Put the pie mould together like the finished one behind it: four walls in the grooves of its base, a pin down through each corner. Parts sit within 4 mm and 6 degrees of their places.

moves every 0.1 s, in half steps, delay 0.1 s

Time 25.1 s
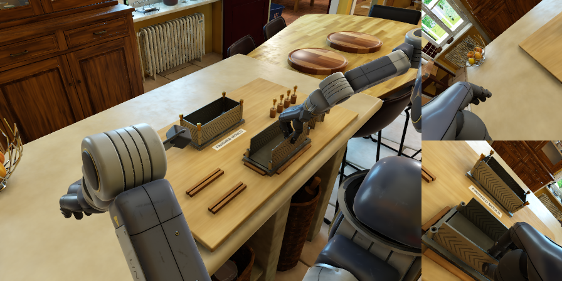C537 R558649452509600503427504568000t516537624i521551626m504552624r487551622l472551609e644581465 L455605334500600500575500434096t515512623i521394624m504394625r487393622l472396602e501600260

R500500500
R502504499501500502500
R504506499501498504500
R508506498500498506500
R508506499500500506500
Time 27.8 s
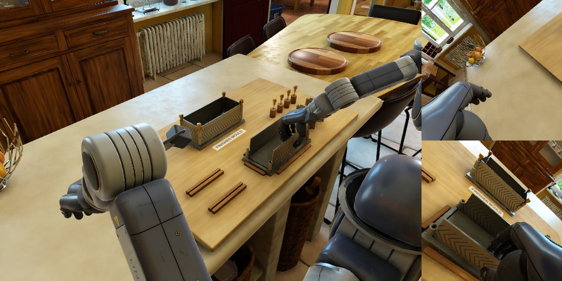C537 R559652452502600501426501567019t516529624i521564626m504563625r487563621l472563609e651584462 L456605334500600500575500434096t515512623i521394624m504394625r487393622l472396602e501599260

Rt499500500
hold
hold
hold
R502474499t500497500i500503500m500504500r500503500l500504500
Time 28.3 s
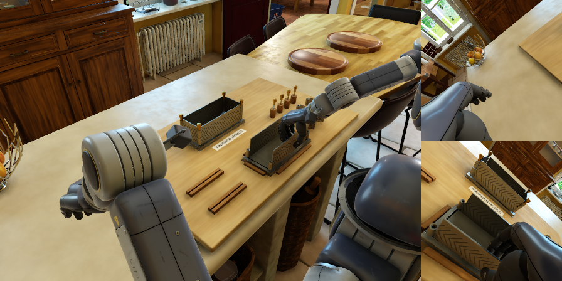C537 R559652452502600501426501567019t515529624i521564625m504563625r487564621l472566609e651584462 L456605334500600500575500434096t515512623i521394624m504394625r487393622l472396602e501599260

R503448501
R506428506r500503500
R512424513500496500500e528446476
R515448514498482501500
R516478516498470501500
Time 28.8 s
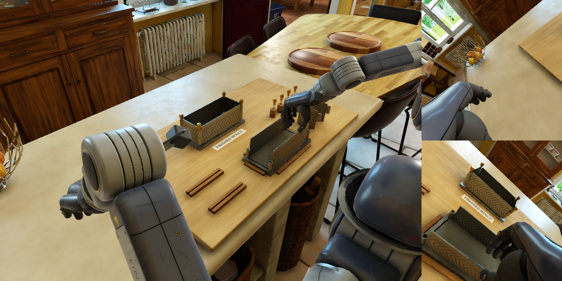C537 R561637455502600501424501565026t515526624i521567625m504567625r487568621l472570609e654575459 L455605334500600500575500434096t515512623i521394624m504394625r487393622l472396602e501600260

R518494524500464500500
R519498527500464500500
R520498531498464501500
R522500531500462500500
R524500530500462500500e522526485
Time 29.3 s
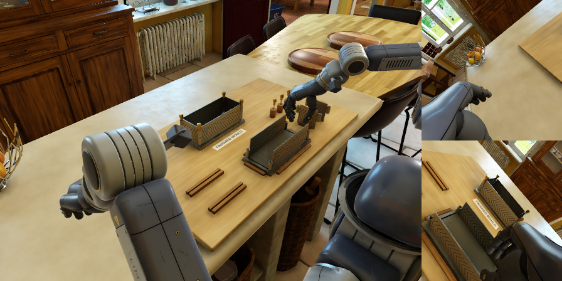C537 R565636462502600500407501536026t515526624i521567625m504567625r487568621l472570609e667577452 L456605334500600500575500434096t515512623i521394624m504394625r487393622l472396602e501600260

R524500530500464500500e516532491
R522498531500464500500e508538498
R522500529500462500500e503536501 Le500496500
R522500529500462500500e499534504
R522498531500462500500e490530509
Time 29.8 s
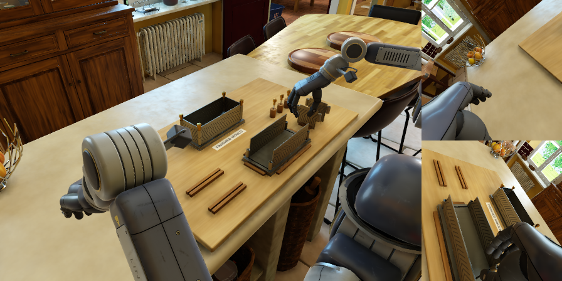C537 R571636470501600500400501502026t515526624i521567625m504567625r487568621l472570609e671586449 L456605334500600500575500434096t515512623i521394624m504394625r487393622l472396602e501599260

R522500531500462500500e488526510
R522500529500464500500e483518514
R522500529500464500500e478512517
R522500529500462500500e478510517
R522498531501462502500
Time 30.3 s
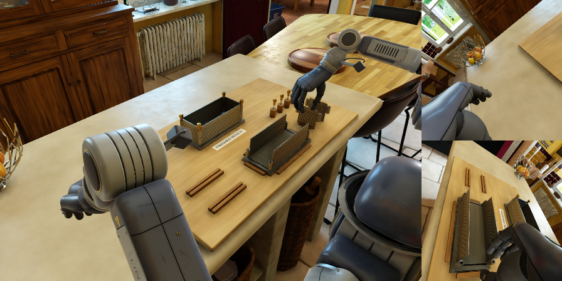C537 R577636479500600500405500468026t515526624i521567625m504567625r487568621l472570609e667593452 L456605334500600500575500434096t515512623i521394624m504394625r487393622l472396602e501600259

R522500529500464500500
R520500525500464500500
R520500525500464500500
R522506531500470500500
R523514535500478500500e475496514
